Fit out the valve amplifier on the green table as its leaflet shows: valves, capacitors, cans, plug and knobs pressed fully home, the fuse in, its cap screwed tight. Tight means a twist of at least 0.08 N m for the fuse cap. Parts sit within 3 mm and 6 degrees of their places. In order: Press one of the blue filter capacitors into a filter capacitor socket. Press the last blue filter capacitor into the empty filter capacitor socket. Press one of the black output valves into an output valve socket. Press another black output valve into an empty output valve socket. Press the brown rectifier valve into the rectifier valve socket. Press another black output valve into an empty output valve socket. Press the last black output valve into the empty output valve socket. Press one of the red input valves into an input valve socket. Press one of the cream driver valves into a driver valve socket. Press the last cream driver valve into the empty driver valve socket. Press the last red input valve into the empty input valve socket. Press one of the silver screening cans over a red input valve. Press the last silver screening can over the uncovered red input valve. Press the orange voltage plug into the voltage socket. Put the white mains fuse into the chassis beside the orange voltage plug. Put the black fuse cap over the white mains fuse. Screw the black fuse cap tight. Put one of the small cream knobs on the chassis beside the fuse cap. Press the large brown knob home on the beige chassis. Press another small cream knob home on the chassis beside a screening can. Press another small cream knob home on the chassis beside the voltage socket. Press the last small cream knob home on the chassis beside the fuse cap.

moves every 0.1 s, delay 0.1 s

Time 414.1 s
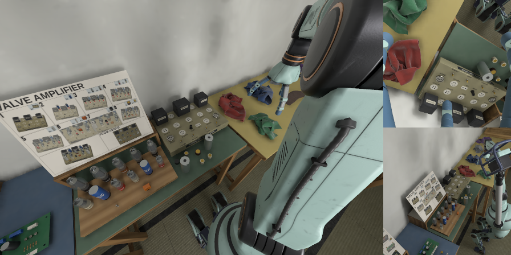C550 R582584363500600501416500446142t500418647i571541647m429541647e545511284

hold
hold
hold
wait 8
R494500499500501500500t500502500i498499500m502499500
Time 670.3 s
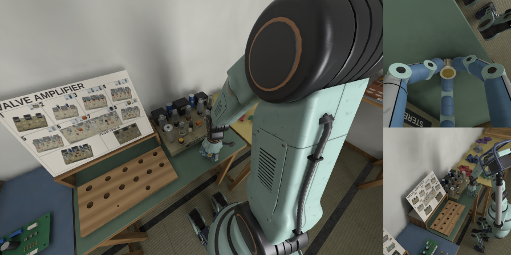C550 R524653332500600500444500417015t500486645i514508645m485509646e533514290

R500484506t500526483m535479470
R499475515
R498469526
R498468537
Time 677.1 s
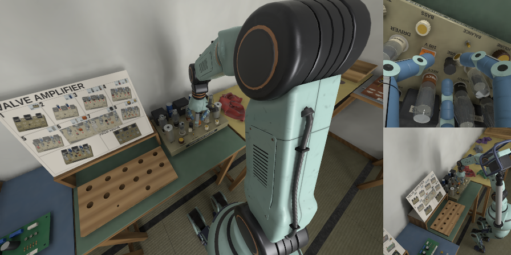C550 R505622366499600499409499459040t500472646i524514647m475514647e530517295

R484507497500516499500
R482514497501513500500
R484518497501509500500
R491517498500504500500
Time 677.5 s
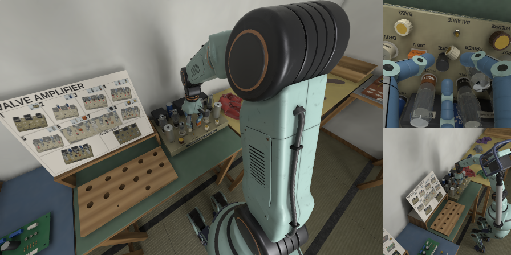C550 R499626365500600500402500482040t500472646i524514647m475514647e527518296

R497512499
R499506500
hold
hold
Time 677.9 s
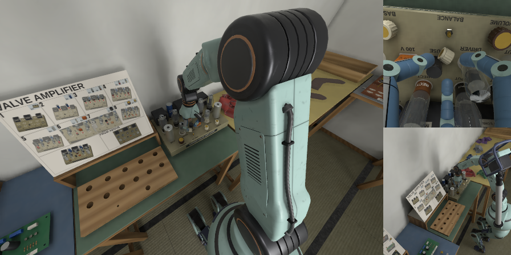C550 R496631364500600500401500485040t500472646i524514647m475514647e526520299

R500504499500501500500
R500509499500503500500
R500514499
R500517499
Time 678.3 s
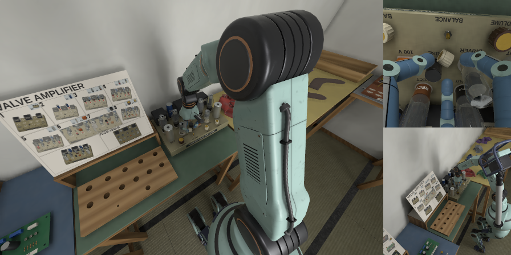C550 R496634364500600500401500488040t500472646i524514647m475514647e525520299

R500515499
R500510500
R500505500
R500503500
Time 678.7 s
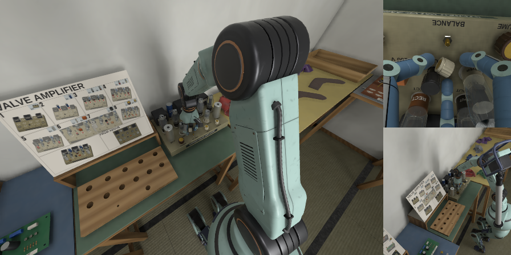C550 R496639364500600500401500488040t500472646i524514647m475514647e524522302

hold
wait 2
Rt500504501i495498500m505497500
hold
Ri495497500m505497500
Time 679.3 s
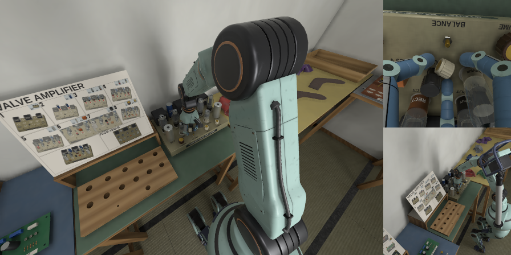C550 R496640364500600500401500488039t500473646i524514647m476514647e524522302

Rt500505500i495497500m505497500
Rt500506500i496497500m505497500
Rt500506500i495497500m505497500
Rt500506500i495497500m505497500
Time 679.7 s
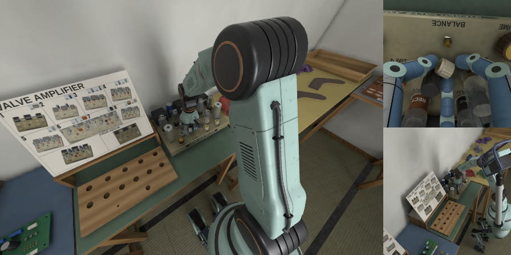C550 R496640364500600500401500488025t500479647i518510647m482510647e524522302

Rt500502499i499499499m502499499
Rt500505497i495497497m506496496
Rt500508496i491495495m510494494
Rt500510495i488493494m512492493
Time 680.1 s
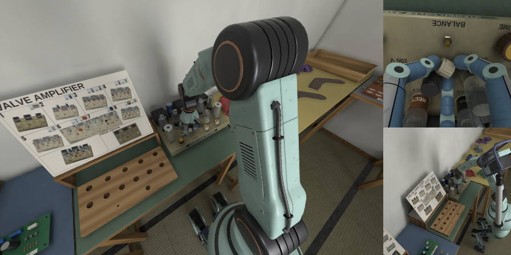C550 R496639364500600500401500488022t500481647i516509647m484510647e524522302

hold
Ri490494495
Rt500506498i496496498m508495497
Rt500506498m507494497
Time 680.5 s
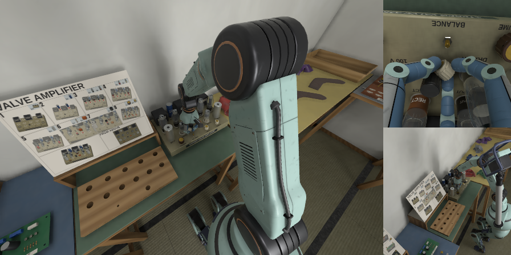C550 R496640364500600500401500488017t500482646i512508645m485509646e524522302

hold
hold
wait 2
Rt500507497m506493496
hold
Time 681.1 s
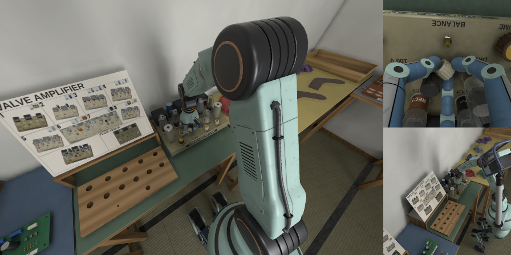C550 R496640364500600500401500488018t500482647i513508646m485509646e524522302

R500499498
R500497497
R500494498
R500495499
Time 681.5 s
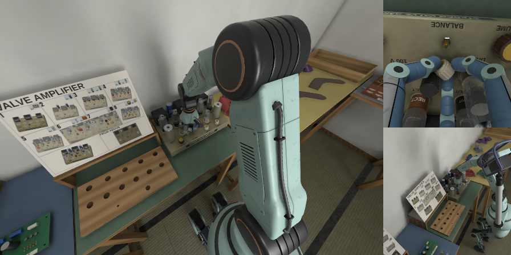C550 R496639363500600500401500488018t500482647i513508646m485509646e524522302

hold
R500499500
Ri498497499
hold
R500496500
R500489500
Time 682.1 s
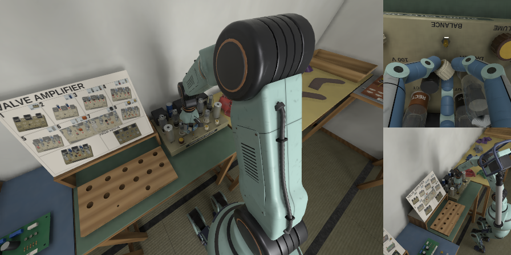C550 R496638363500600500401500488018t500482647i513507646m485509646e524521301

R501482499t500508496m506492496
R502476499
R507479495500498500500
R516490487500494500500
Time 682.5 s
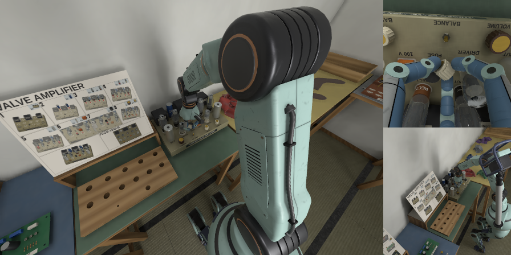C550 R496630363500600500401500488018t500482646i513507646m485509646e526519297

R523500483500490500500
R524505483500486499500t500507497i499498499
R521508484500483499500
R519509485499483500500
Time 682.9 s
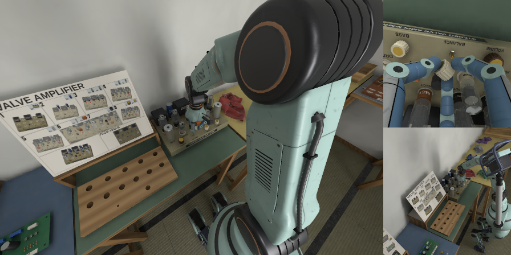C550 R505629357500600500403500474018t500482646i513507646m485509646e530515291

R518509486499483500500
R517509487500482500500
R517510487500483500500
R517512486500483500500
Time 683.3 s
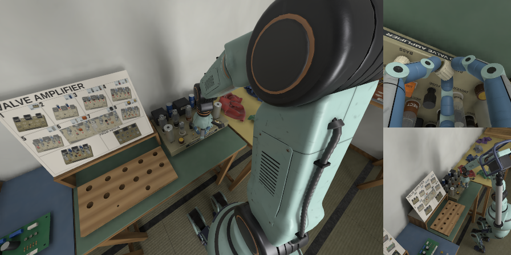C550 R513633351500600500414500450018t500482646i513507646m485509646e533513288

R519514486500483499500
R521518484500483499500
R522523483500485500500
R522528483500489500500
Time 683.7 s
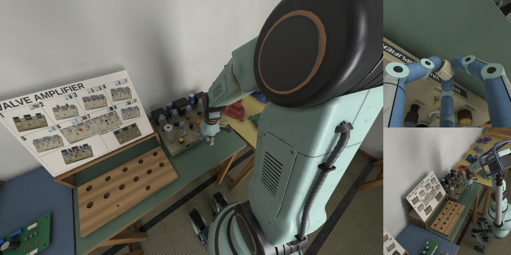C550 R521639345500600500429501429018t500482646i513507646m485509646e534513287

R517526487500494500500
R509521493t499509496i498499498m508491495
R503515497t499509496i497498498
R501510499
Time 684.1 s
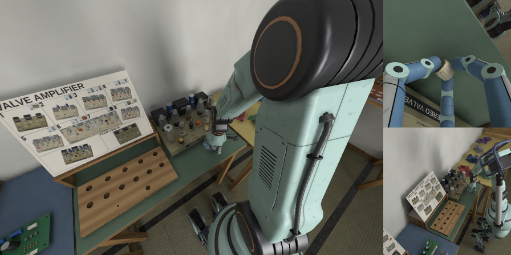C550 R529650339500600500437500422018t500482646i513507646m485509646e534515292

R500506500t499508497
R500503500t499507497i499499500m507492496
R500502500
hold
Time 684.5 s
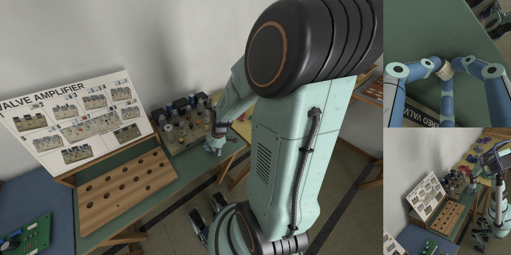C550 R529653339500600500437500422018t500482646i513507645m485509646e534516294

hold
hold
Rt500504499i499499500m504496498
Rt500501500i500500499m501500500
Rt500498500i502501500m498501500
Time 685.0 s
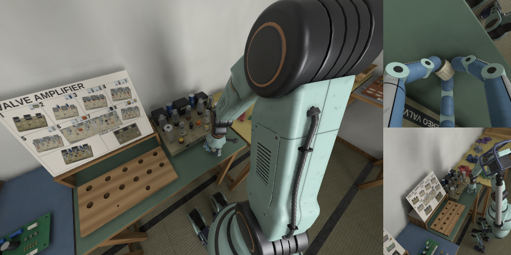C550 R529653339500600500437500422018t500482647i513507646m485509647e534516295

Rt500496500i504502500m496502500
Rt500489500i510506501m490505500
Rt500486500i512507501m488506500
Rt500491500i510506501m491505500
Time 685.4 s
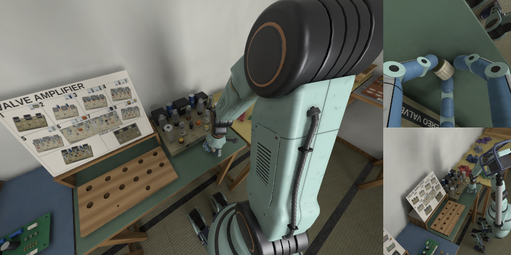C550 R529653339500600500437500422032t500475647i519511646m479512647e534516295

hold
Ri503502500
hold
hold
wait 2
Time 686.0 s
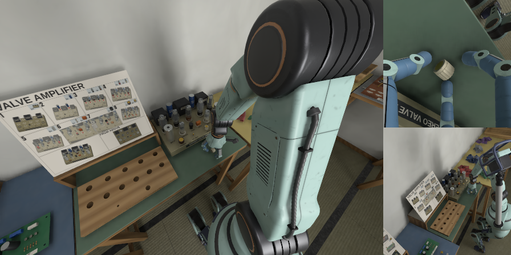C550 R529653339500600500437500422048t500468647i527516647m472516647e534516295

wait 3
R501500501500502500500
R502500502500506500500
R502500503500510500500
R503500504500511500500
R503499504500511500500
